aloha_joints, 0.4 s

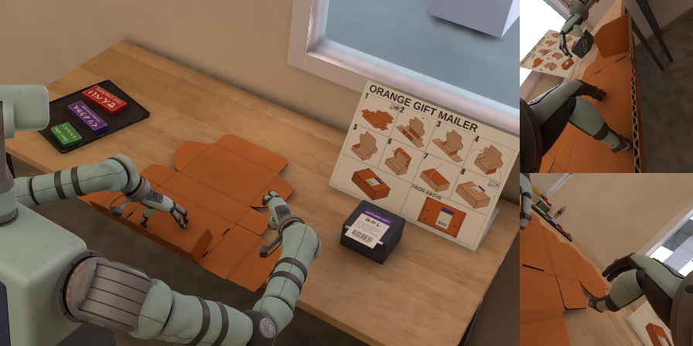R joints 42 40 -24 68 125 -44 -58, 642 -199 72, 39 48 -79, 52 59 62, 44, tips 13 11 104, 18 67 105, 4 68 105. L joints 42 24 -38 96 61 -76 17, 506 19 13, 9 -1 -100, -58 81 -6, 81, tips 13 9 102, 18 -89 104, 4 -89 106. Torso joints 235. Base. Camera -511 -821 1323, 66 38 -65, 54 -84 6
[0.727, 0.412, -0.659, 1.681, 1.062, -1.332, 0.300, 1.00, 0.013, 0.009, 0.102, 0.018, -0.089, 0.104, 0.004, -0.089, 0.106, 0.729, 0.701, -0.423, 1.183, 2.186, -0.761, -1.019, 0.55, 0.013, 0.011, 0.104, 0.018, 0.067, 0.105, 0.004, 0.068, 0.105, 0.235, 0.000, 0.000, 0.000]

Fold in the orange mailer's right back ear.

[0.660, 0.414, -0.675, 1.731, 0.892, -1.225, 0.245, 0.88, 0.014, 0.006, 0.102, 0.018, -0.089, 0.104, 0.005, -0.086, 0.106, 0.820, 0.523, -0.319, 0.821, 2.319, -0.965, -1.291, 0.55, 0.013, 0.011, 0.105, 0.018, 0.067, 0.105, 0.004, 0.067, 0.105, 0.234, 0.000, 0.000, 0.000]
